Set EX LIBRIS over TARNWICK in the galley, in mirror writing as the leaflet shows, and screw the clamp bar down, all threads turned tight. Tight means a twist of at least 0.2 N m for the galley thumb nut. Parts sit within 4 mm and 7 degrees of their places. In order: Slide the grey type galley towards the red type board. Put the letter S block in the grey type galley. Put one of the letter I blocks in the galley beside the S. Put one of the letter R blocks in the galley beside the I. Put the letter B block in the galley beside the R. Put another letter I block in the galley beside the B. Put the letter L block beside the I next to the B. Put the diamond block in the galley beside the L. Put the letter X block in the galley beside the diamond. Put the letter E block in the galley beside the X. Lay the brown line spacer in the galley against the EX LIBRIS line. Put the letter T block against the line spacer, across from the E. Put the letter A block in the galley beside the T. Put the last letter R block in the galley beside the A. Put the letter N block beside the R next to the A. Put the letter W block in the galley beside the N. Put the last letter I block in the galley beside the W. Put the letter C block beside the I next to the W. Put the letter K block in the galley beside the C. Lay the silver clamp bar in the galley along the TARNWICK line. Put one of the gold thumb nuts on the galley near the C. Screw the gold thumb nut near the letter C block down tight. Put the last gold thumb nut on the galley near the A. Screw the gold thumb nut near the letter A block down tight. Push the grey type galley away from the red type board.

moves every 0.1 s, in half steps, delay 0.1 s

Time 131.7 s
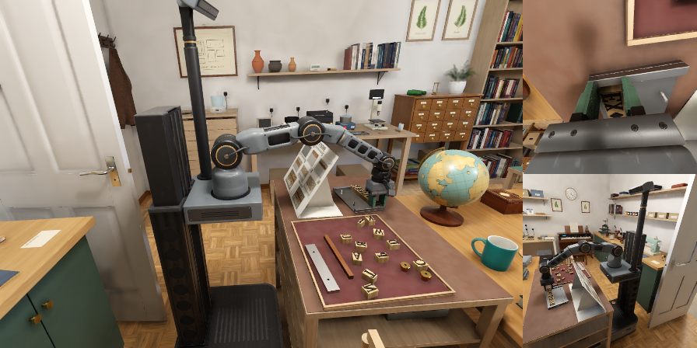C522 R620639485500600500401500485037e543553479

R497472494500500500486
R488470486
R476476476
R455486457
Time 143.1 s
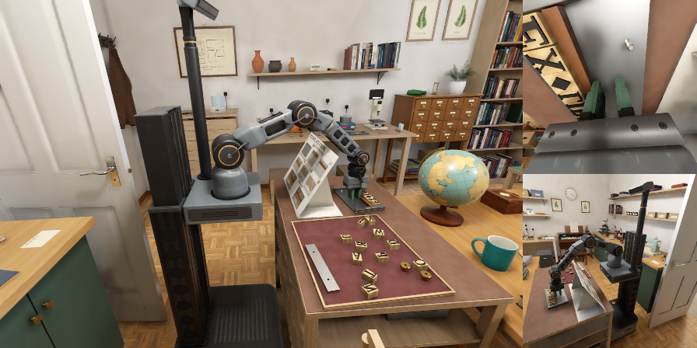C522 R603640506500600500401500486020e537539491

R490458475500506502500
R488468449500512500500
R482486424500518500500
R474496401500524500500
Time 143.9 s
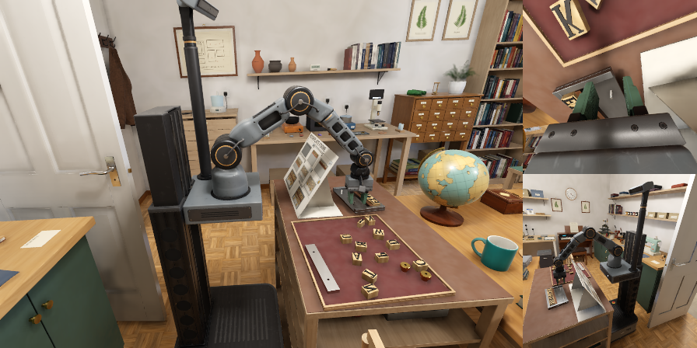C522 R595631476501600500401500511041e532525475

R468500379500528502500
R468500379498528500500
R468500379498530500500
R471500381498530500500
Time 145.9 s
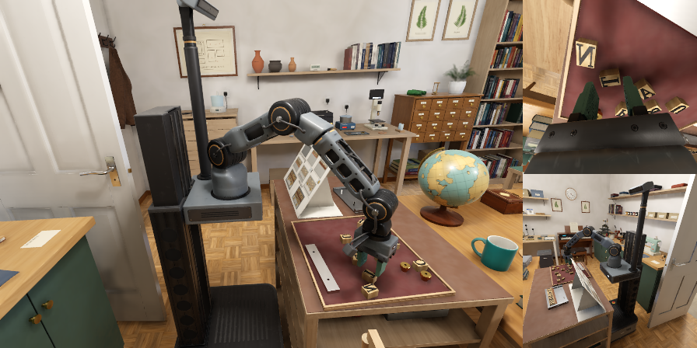C522 R572633386500600500435500576041e520532430

R500526502
R500524500
R500520500
R500512500
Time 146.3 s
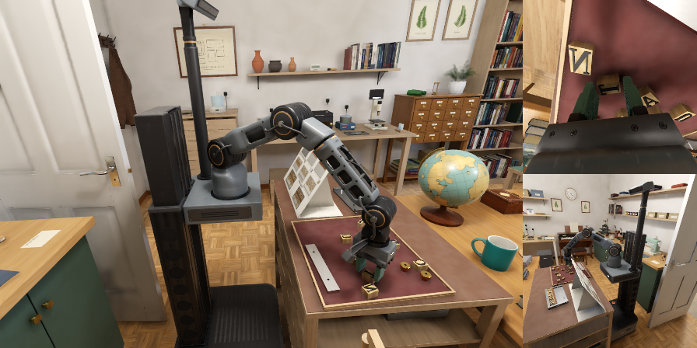C522 R572638387500600500435500576041e521534429

hold
R500500500
R500500500500502500486
hold
hold
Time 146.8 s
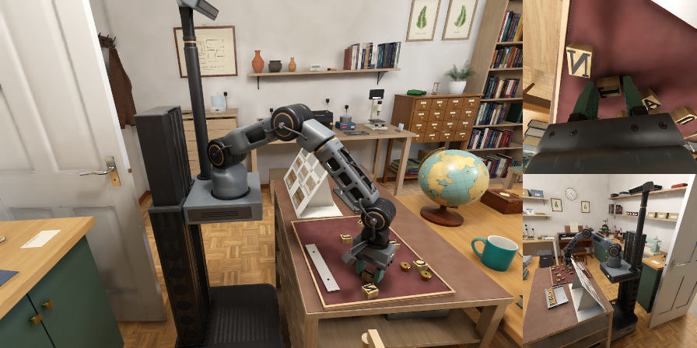C522 R572639387500600500435500576041e521535429

hold
hold
hold
hold
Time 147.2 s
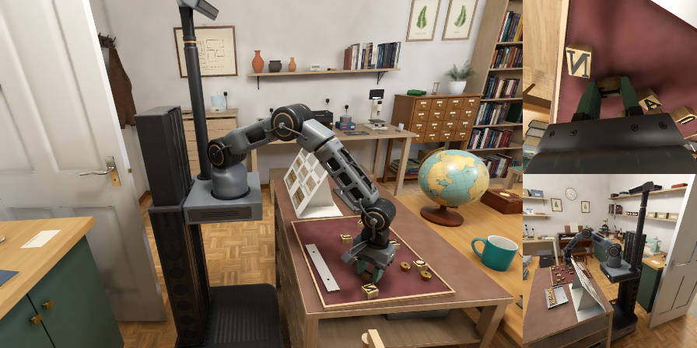C522 R572639387500600500436500577033e521535429

hold
R500486500500500500493
R500472502500498500504
R504454512500496500500
R508446525500494500500
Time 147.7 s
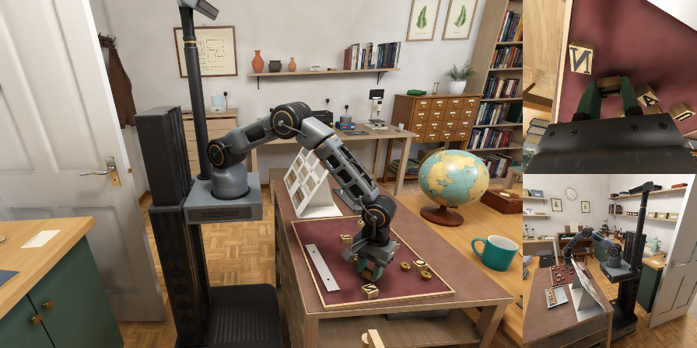C522 R572634387500600500435500576033e520531430

R518460550500486500500
R527482577500476502500
R537494601500470502500
R541498617502466500500
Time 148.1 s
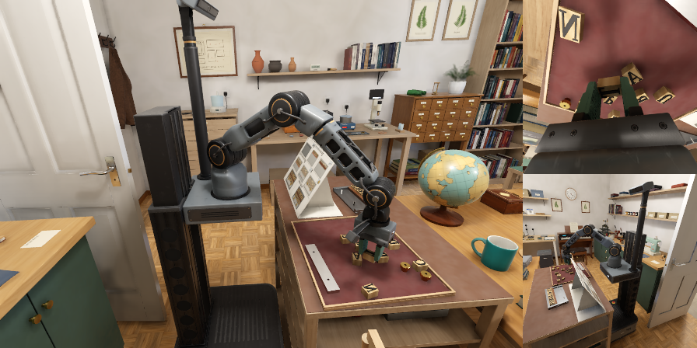C522 R577627400500600499425500566033e521525439

R544500623502464500500
R544500623500464500500
R544500621500464500500
R542500621502464500500
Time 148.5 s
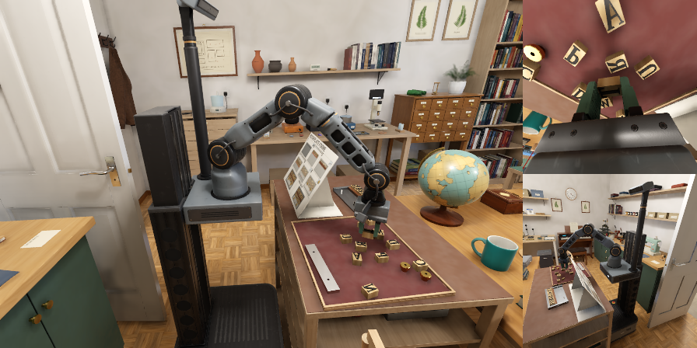C522 R585627424500600499411500546033e525522449

R542500623502466500500
R544500623500466500500
R544500623500464500500
R542500621502464500500
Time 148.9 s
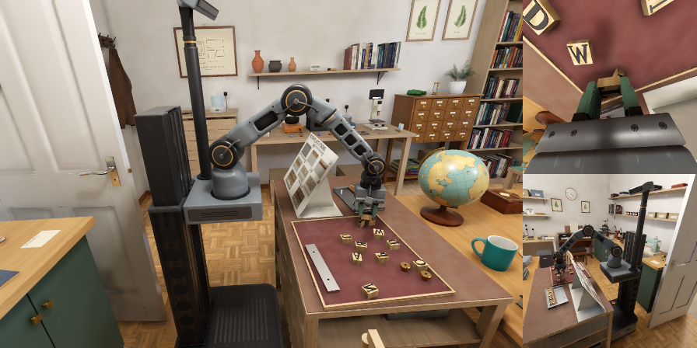C522 R596627455500600499401500517033e531524466

R540500613502466500500
R537500603500470500500
R530504584500476498500
R522514559502482498500
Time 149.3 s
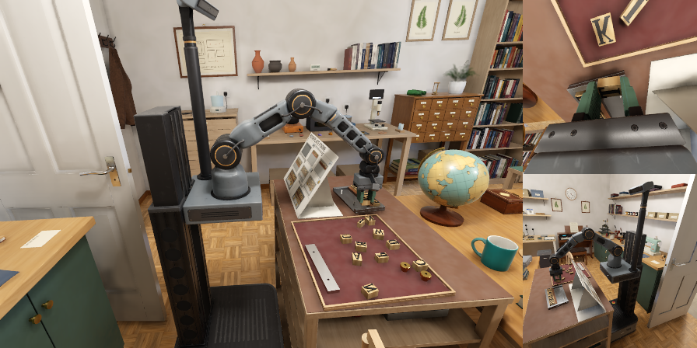C522 R604627479500600499400499492033e535529478

R513528532502490500500
R506540515
R501536506500498500500
R500524500
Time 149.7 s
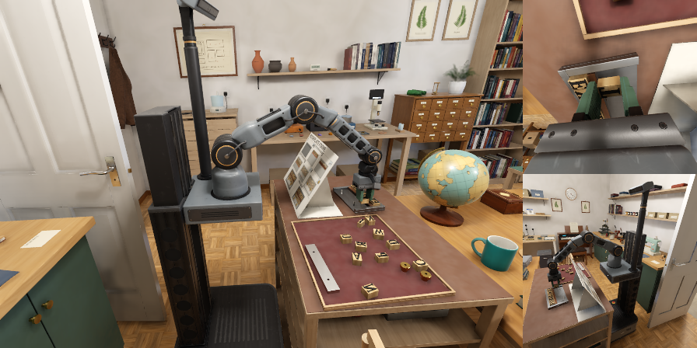C522 R606634486500600500401500486033e538535480

R506512497
R509510494
R509508492
R507508493
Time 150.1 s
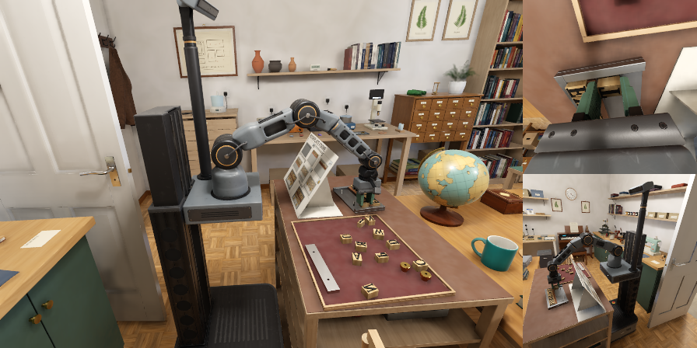C522 R607637486500600500401500485033e539538480

R503506495
R504504497
R502502498
R502502500500500498510
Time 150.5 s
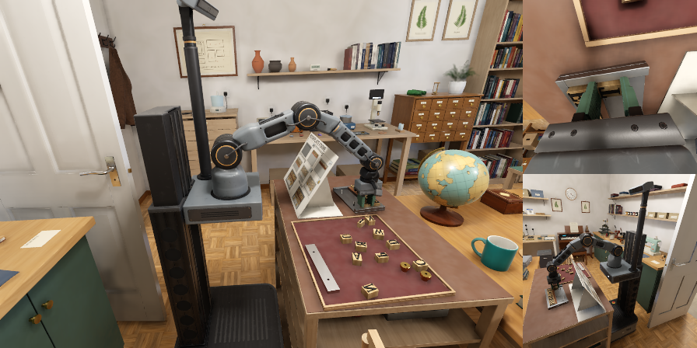C522 R608638485499600500401499485033e539539479

R500500500500500500504
R500500500500500500500
hold
hold
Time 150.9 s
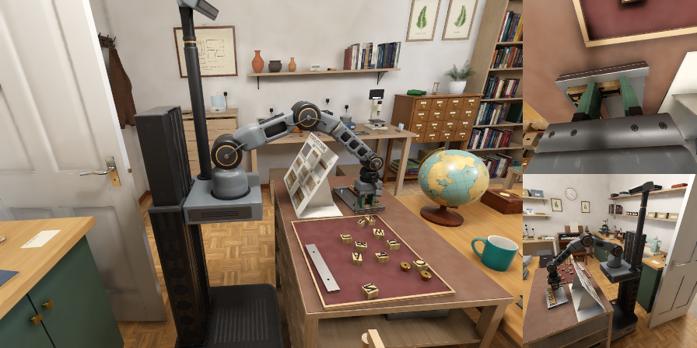C522 R608638485500600500401500485037e539539479

hold
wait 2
R498486502
R496472503500500500503
R492468491500496500500
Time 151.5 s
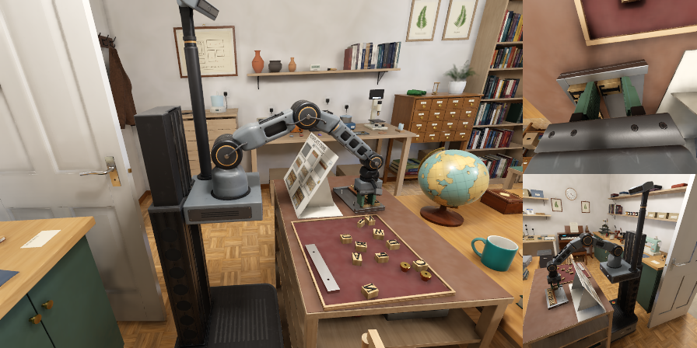C522 R608636485500600500401500485037e539538479

R487474472500488500500
R477484443500478500500
R465494419500466500500
R453500398500458500500
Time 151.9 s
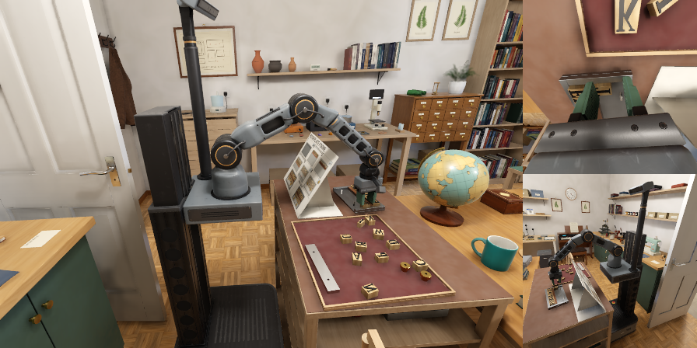C522 R604631476500600500404500473040e536532476

R449500387498454500500
R446500381498450502500
R446500381500450502500
R446500381500450500500
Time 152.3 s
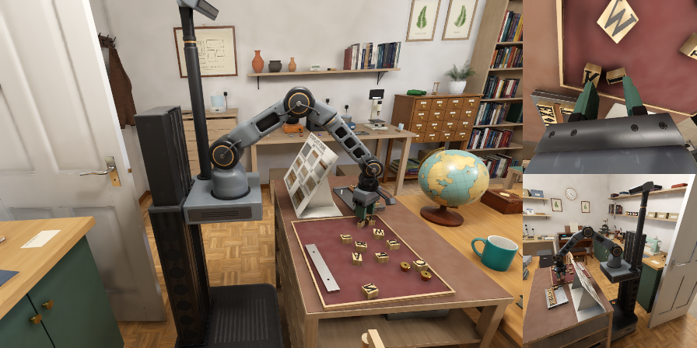C522 R591631447500600501423501436040e530524460

R446500381498450500500
R446500379498450500500
R447500383498452502500
R453500394498456502500
